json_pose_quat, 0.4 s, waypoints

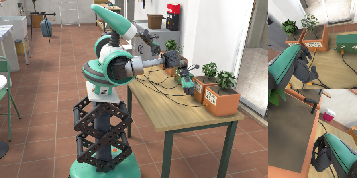R 581 -109 31, 18 -3 -98, -13 -99 0, 0, tips 16 38 105, 19 53 108, 6 46 63, -10 43 56, -22 42 51. L 476 327 192, 11 -17 -98, -82 -57 1, 12, tips 18 -28 107, 17 -66 108, 7 -43 75, -10 -40 66, -21 -39 59. Base. Camera -187 -1432 758, 24 88 -42, 97 -25 1
{"right": {"position": [0.581, -0.109, 0.031], "rotation": [0.007, 0.993, -0.067, 0.093], "gripper": 0.000, "thumb": [0.016, 0.038, 0.105], "index": [0.019, 0.053, 0.108], "middle": [0.006, 0.046, 0.063], "ring": [-0.010, 0.043, 0.056], "little": [-0.022, 0.042, 0.051]}, "left": {"position": [0.476, 0.327, 0.192], "rotation": [0.052, 0.883, -0.459, 0.088], "gripper": 0.012, "thumb": [0.018, -0.028, 0.107], "index": [0.017, -0.066, 0.108], "middle": [0.007, -0.043, 0.075], "ring": [-0.010, -0.040, 0.066], "little": [-0.021, -0.039, 0.059]}, "base": [0.000, 0.000, 0.000]}

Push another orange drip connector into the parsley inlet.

{"right": {"position": [0.579, -0.107, 0.031], "rotation": [0.007, 0.993, -0.070, 0.091], "thumb": [0.020, 0.058, 0.092], "index": [0.023, 0.034, 0.093], "middle": [0.006, 0.045, 0.064], "ring": [-0.011, 0.044, 0.055]}, "left": {"position": [0.477, 0.327, 0.192], "thumb": [0.018, -0.027, 0.106], "index": [0.017, -0.067, 0.107], "middle": [0.007, -0.043, 0.074], "little": [-0.022, -0.039, 0.059]}}
